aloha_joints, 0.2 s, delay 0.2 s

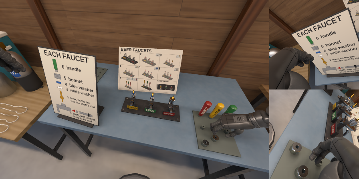R joints 66 106 -98 107 132 -47 -87, 237 -461 76, -1 0 -100, 49 87 0, 38, tips 15 20 124, 24 73 125, 7 74 125, -10 41 66, -21 39 60. L joints 88 61 -36 127 86 -115 57, 339 268 424, 0 0 -100, -100 0 0, 96, tips 15 12 123, 21 -106 124, 4 -106 125, -13 -107 122, -28 -104 102. Torso joints 386. Base. Head -9 45. Camera 69 -14 620, 69 -11 -71, -16 -99 0
[1.535, 1.068, -0.633, 2.225, 1.507, -2.004, 0.996, 1.00, 0.015, 0.012, 0.123, 0.021, -0.106, 0.124, 0.004, -0.106, 0.125, -0.013, -0.107, 0.122, -0.028, -0.104, 0.102, 1.158, 1.847, -1.719, 1.863, 2.297, -0.826, -1.522, 0.40, 0.015, 0.020, 0.124, 0.024, 0.073, 0.125, 0.007, 0.074, 0.125, -0.010, 0.041, 0.066, -0.021, 0.039, 0.060, 0.386, 0.000, 0.000, 0.000, -0.163, 0.794]

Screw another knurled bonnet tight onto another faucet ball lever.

[1.536, 1.068, -0.633, 2.225, 1.506, -2.004, 0.997, 1.00, 0.015, 0.012, 0.123, 0.021, -0.106, 0.124, 0.004, -0.106, 0.125, -0.013, -0.107, 0.122, -0.028, -0.104, 0.102, 1.155, 1.821, -1.758, 1.830, 2.321, -0.815, -1.595, 0.40, 0.015, 0.020, 0.124, 0.024, 0.073, 0.125, 0.007, 0.074, 0.125, -0.010, 0.041, 0.066, -0.021, 0.039, 0.060, 0.386, 0.000, 0.000, 0.000, -0.164, 0.794]
